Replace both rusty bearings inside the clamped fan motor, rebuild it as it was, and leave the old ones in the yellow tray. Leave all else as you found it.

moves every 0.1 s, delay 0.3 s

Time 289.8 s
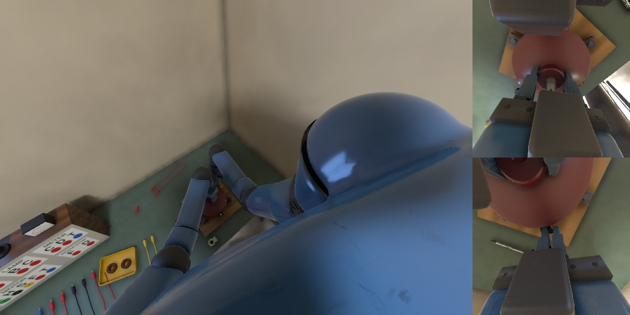C555 R470726360491597478406499533010e515648307 L464717336500600500589500454051e455640258

hold
R501496501
hold
hold
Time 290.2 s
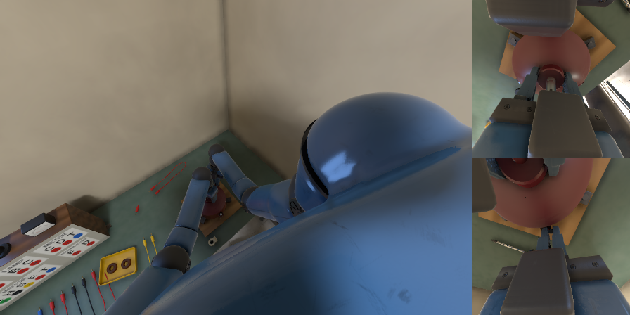C555 R470725360492597478406499534010e515648307 L464716336500600500589500454051e455641258

hold
hold
L500499501500500500500
hold
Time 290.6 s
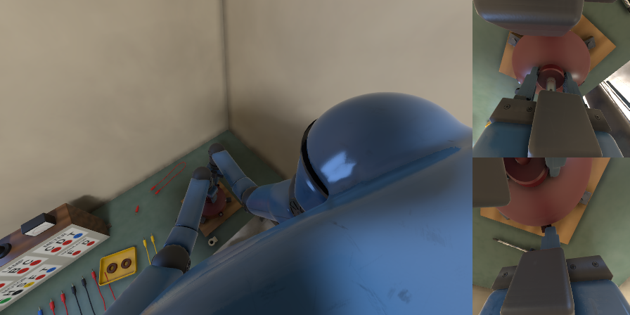C555 R470724361492597478406499533000e515648307 L464717336500600500589500454051e455640259

hold
hold
hold
R500500500500500500524
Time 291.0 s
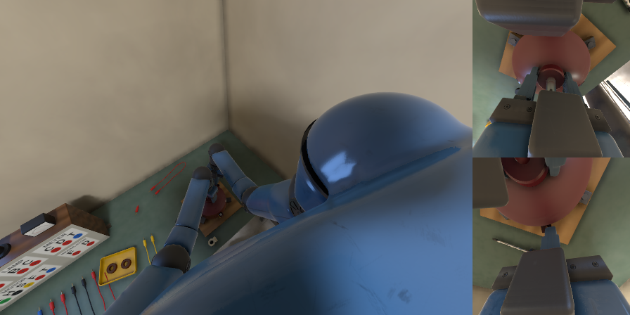C555 R471724360492597478406500533000e515648307 L464717336500600499589500454051e455640259

hold
hold
hold
hold
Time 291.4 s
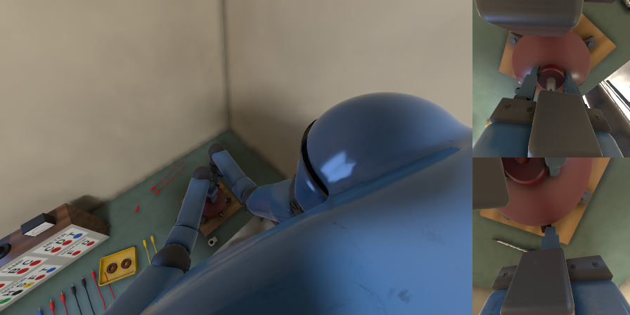C555 R470724360492597478406499533000e515648307 L464717336499600499589500454051e455640259

hold
hold
hold
hold
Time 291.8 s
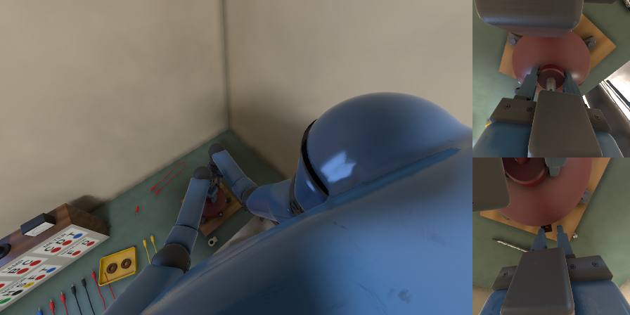C555 R470724360492597478406499533024e515648307 L464717336499600499589500454051e455640259

hold
hold
L500500501
L500502501
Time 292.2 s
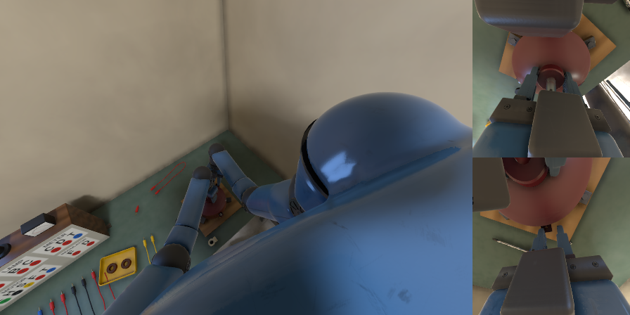C555 R470724360492597478406499533024e515648307 L464717336499600499589500454051e455640259

L500505500
L500507500
L500508500
L499510500
hold
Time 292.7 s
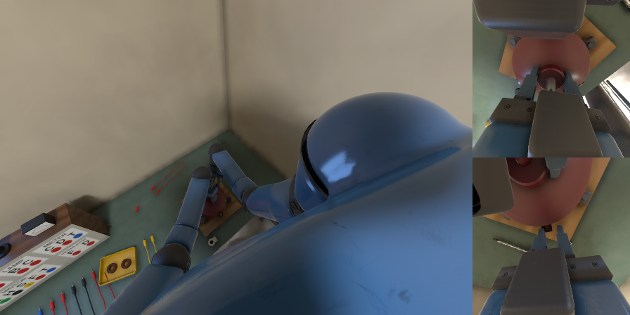C555 R470724360492597478406499533024e515648307 L464717336500600499589500454051e455640260

hold
hold
L499511500
hold
hold
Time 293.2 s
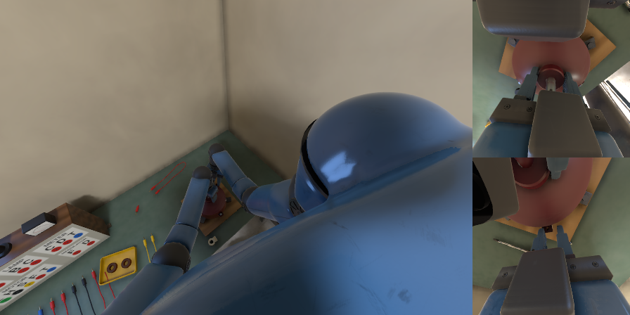C555 R470724361492597478406499533024e515648308 L464717337500600499589500454051e455639261

R502497508 L499507499
R504493514 L499504499500500500519
R504492516
R504493513
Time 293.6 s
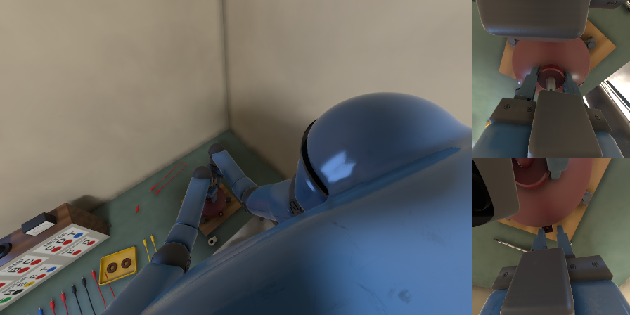C555 R470724361492597478406499533024e515648308 L464717337500600499589500454051e455639261

R503495507
hold
hold
hold
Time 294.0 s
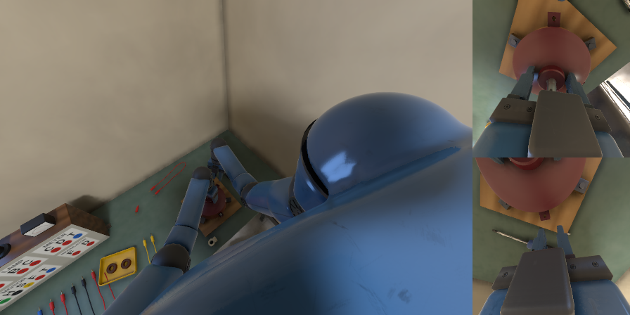C555 R473721366492597478406499533024e515647310 L464717336500600499589500454070e455640259

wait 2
R498501506502511498500 L500488498
R496503513504523496500 L500474498
R496503517505531494500 L500464499
R496503519505535493500 L500461499
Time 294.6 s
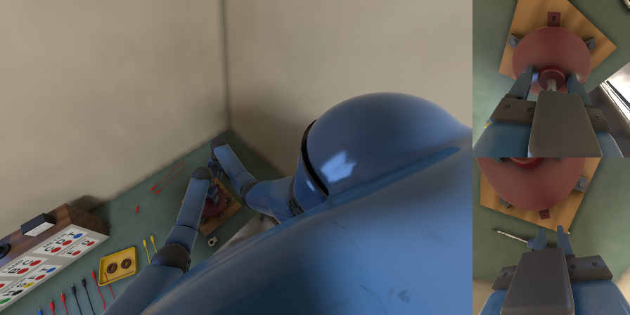C555 R473720366492597478406499533024e515647311 L464717336500600499589500454070e455640259

R496503520505536493500 L499462497
R496503520506536493500 L495467493500498500482
R495503518505537494500 L484479482500495500500
R495504515504537495500 L473490469500492500500
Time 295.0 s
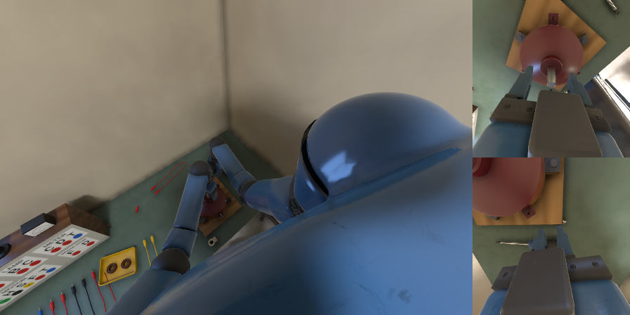C555 R471722373492599488428503570024e513646312 L464703336500600500589500454070e455642256

R496504509503536496500 L466497461500490500500
R496505502502534497500 L464500459499490500500
R496506499501534499500 L465501458499489501500
R496507498500534500500 L465500459500489501500
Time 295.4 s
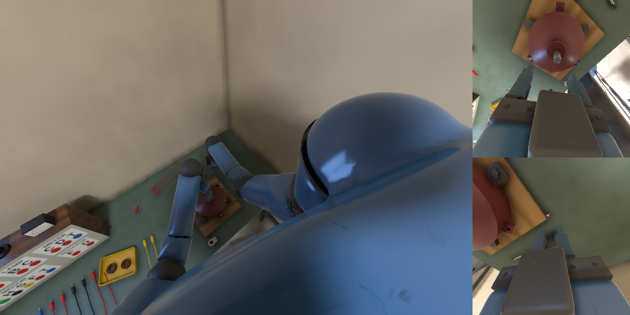C555 R469723381498600498476501597024e509643316 L457693328500600500592500460069e452646248

R497507497499534500500 L465500459500489500500
R496507498500534500500 L466501461499490500500
R496507498500535500500 L472501467499492501500
R496507497500534500500 L479500475500494501500
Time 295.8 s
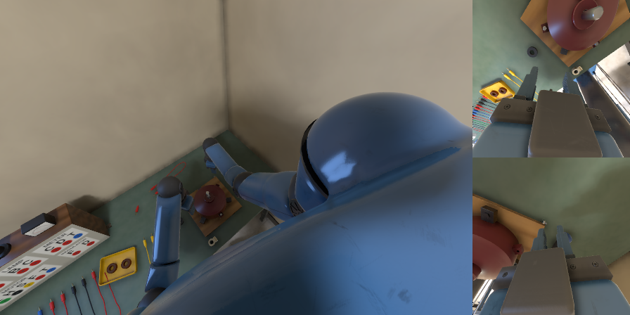C555 R467726382500600500528500596024e508641318 L442693310500600501597501475052e448652232

R497506497500530500500 L488500487
R497504498500524500500 L496501496499499500500
R498502499500514500500
hold
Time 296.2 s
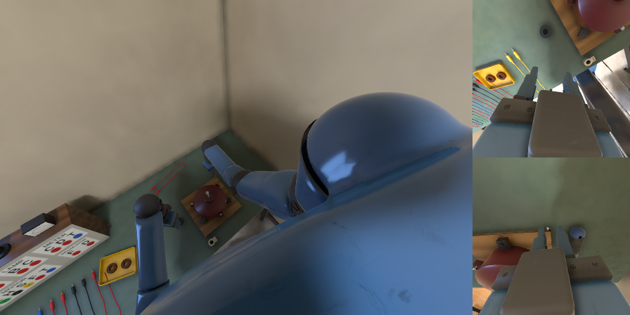C555 R465729380500600500572500569024e506640319 L430693296500600501599501487052e447654220

hold
R500500500
hold
hold
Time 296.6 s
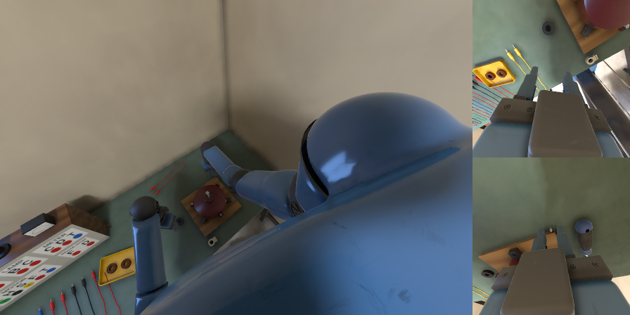C555 R464731380500600500586500551024e505640319 L429693294500600500599500488052e447654219

R501506499
R501511499500500501500
R500512499
R500510499
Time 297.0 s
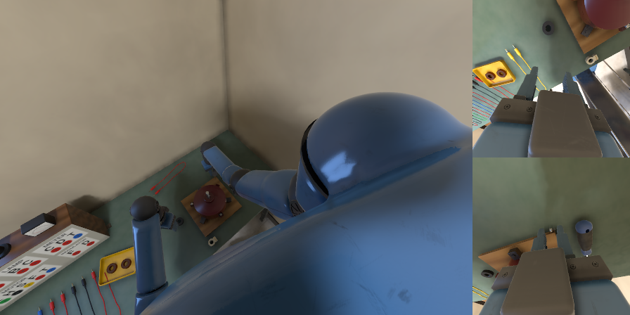C555 R464731380500600500586500551024e505640319 L429693295500600500599500488052e447654219

R500508500
R500507500
R500507500
R500506500
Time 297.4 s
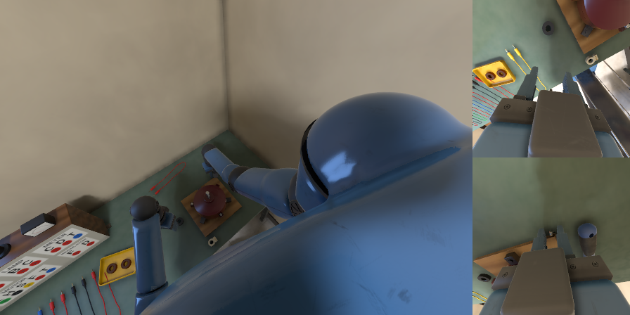C555 R465736379499600500586501551024e504638321 L429693294500600500599500488052e447654219

R500504500
hold
hold
hold
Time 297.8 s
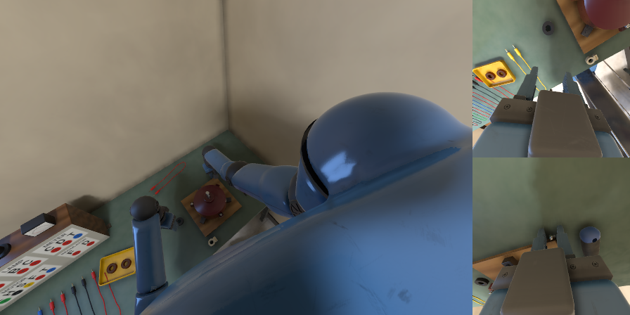C555 R465739380499600500586501551024e501635325 L429693295500600500599500488052e447654219

R500500501500500500497
hold
hold
hold
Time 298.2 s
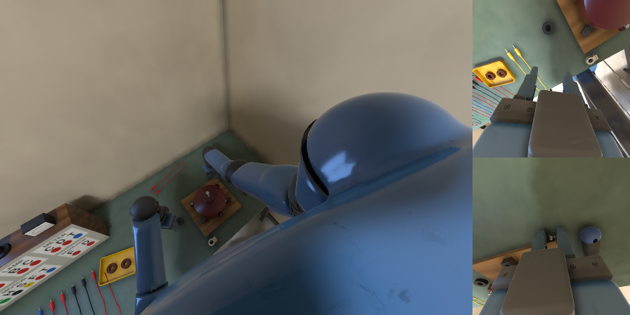C555 R465739380500600500586500551024e501634325 L429693295500600500599500488052e447654220

R500500499500500500497
hold
R500500499500500500497
hold
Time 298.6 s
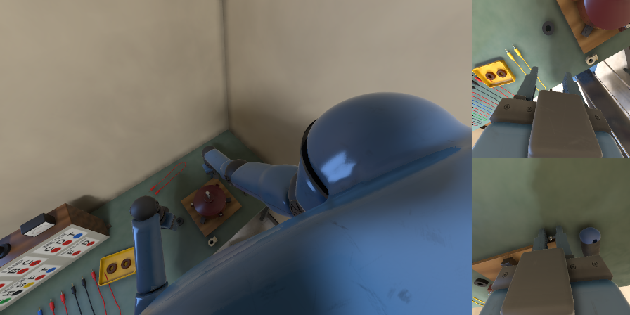C555 R465739380500600500586500551018e501634325 L429693295500600500599500488052e447654219

R500500500500500500497
hold
R500500500500500500497
hold
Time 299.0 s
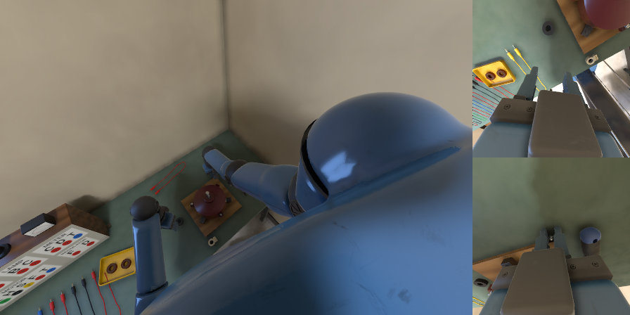C555 R465739380500600500586500551014e501634325 L429693295500600500599500488052e447654219

R500500500500500500497
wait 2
R500497500
R499493501
R499491501
R500490501
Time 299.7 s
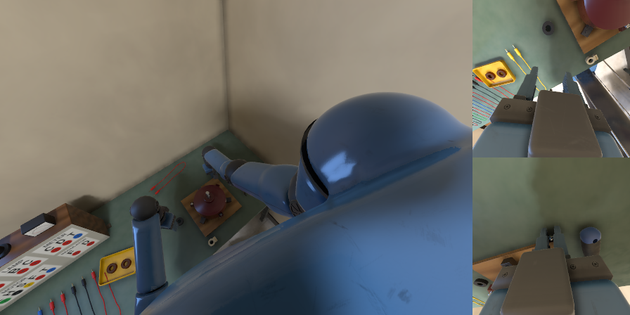C555 R465739380500600500586500551014e501634325 L429693295500600500599500488052e447654219

R502488500
R503484501
R505483501500499500500
R507484502500496500500
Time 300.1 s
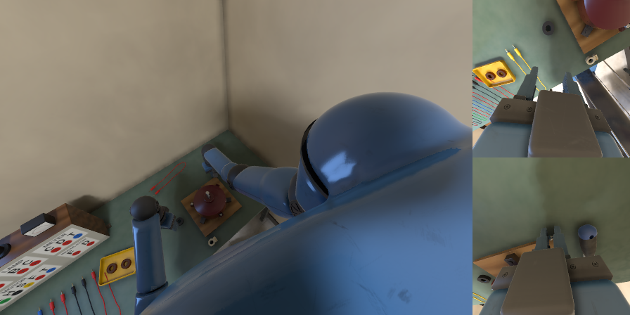C555 R464735380500600500586500551014e503637322 L429693295500600500599500488052e447654219

R510489503500490500500
R513495504500483500500
R515498504500478500500
R515500504500477500500
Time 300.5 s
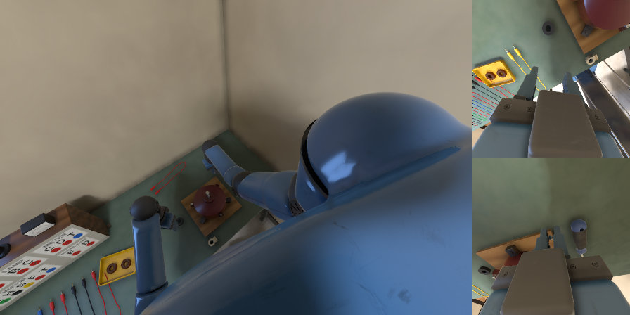C555 R467728381500600500583500555014e507641318 L429693295500600500599500488052e447654219

R515500505500477500500
R515500505500476500500
R516500504500476500500
R516500504501476500500
